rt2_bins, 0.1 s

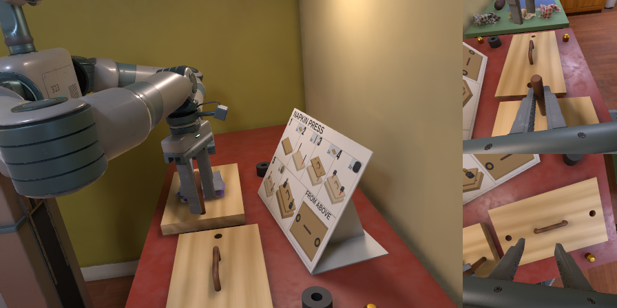R 466 -253 188, 5 -2 -100, -42 -91 0, 59. L 434 -46 118, 5 -80 -60, -100 -8 2, 16. Base. Camera 557 -965 565, -2 93 -36, 99 -3 -14

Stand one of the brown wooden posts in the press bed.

0 128 128 128 128 128 128 138 127 128 128 128 128 126 254 128 128 128
